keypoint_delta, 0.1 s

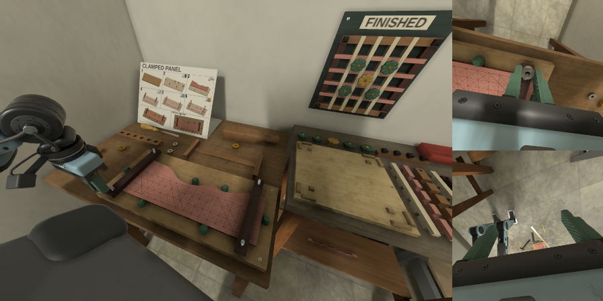R 464 274 -66, 0 100 0, 88 0 -47, 110. L -343 344 242, -1 100 -1, -93 0 36, 20. Base. Head 29 41. Camera 1229, 0 66 75, 100 0 0

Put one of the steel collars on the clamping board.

R500500500 L501501505520500492483500507 B500500500
